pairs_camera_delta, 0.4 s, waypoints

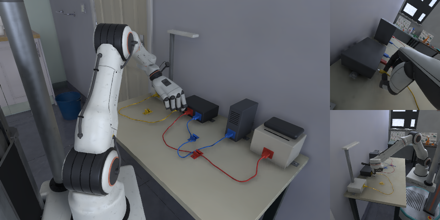R 62 8 1048, 20 85 48, 64 26 -72, 0, tips 24 51 154, 26 79 157, 9 64 89, -15 61 80, -31 60 73. Base. Camera 530, 2 -88 -48

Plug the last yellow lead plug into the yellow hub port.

position x=+7 y=-3 z=+6 rotation rx=+0.4 ry=+0.0 rz=-0.3 grip=+1 thumb thumb_x=+2 thumb_y=+8 thumb_z=-3 index index_x=+2 index_y=-8 index_z=-4 middle middle_x=+0 middle_y=+0 middle_z=-1 ring ring_x=+0 ring_y=+0 ring_z=+0 little little_x=+0 little_y=+0 little_z=+0
